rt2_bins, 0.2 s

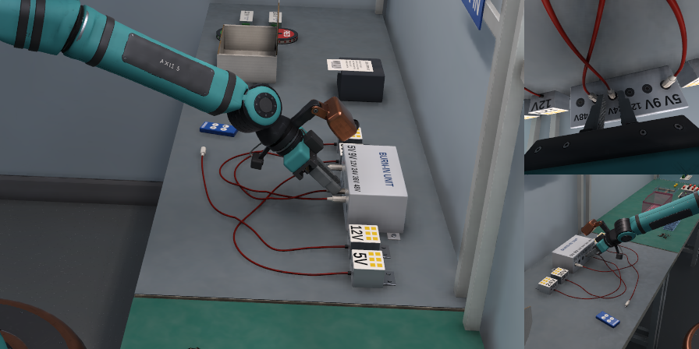R 660 436 856, 66 29 -69, -40 92 0, 23. Camera 1135 -1001 1684, -35 81 -48, 91 42 3

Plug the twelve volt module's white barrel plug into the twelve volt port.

0 104 127 146 126 132 146 203
